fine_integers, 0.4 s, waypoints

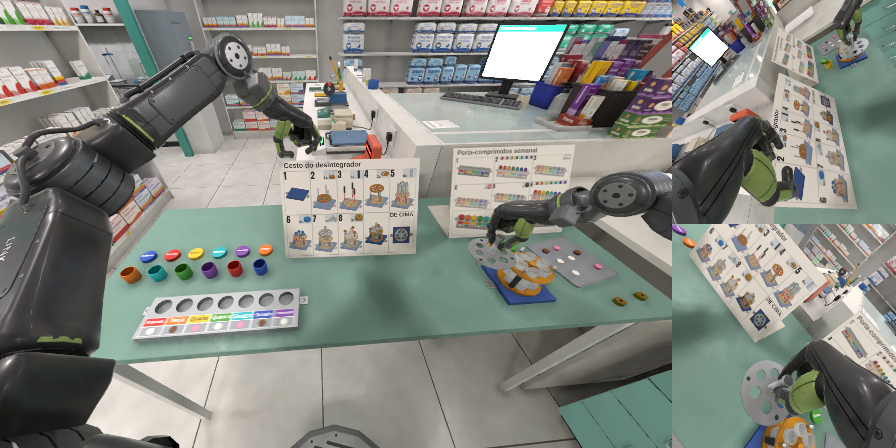R 545 -290 176, 0 1 -100, 82 58 0, 2, tips 15 34 124, 16 57 125, 7 45 63, -10 42 56, -22 42 51. L 603 200 322, 0 -1 -100, -64 77 0, 16, tips 17 -25 107, 17 -69 108, 7 -44 74, -10 -41 66, -21 -39 60. Base. Camera 107 15 556, 74 14 -65, 19 -98 0
54496,-28962,17634,-14415,-27828,-99,184,1527,3425,12353,1600,5698,12485,673,4520,6262,-1029,4190,5589,-2191,4160,5079,60331,20007,32152,10745,-29482,64,1617,1715,-2495,10667,1706,-6872,10806,655,-4353,7371,-1022,-4059,6608,-2123,-3931,5961,0,0,0

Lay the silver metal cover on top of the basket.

57398,-40362,17881,-14160,-28018,20,0,1641,4593,11969,1800,4525,12061,665,4470,6281,-1051,4210,5572,-2148,4161,5067,60355,19985,32132,10748,-29487,57,1644,1641,-2477,10686,1700,-6787,10809,657,-4380,7320,-1026,-4025,6568,-2084,-3938,5972,1,-1,0
